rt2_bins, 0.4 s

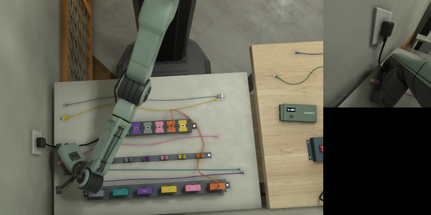R 531 -431 856, 13 -39 -91, -95 -32 0, 10, tips 23 36 129, 23 77 130, 7 52 89, -13 48 80. Base. Camera 617 -52 2269, -20 1 -98, 5 100 0

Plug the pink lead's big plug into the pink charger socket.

0 127 128 120 128 128 128 233 128 128 128 128 128 128 128 128 128 128 128 128 128 128 128
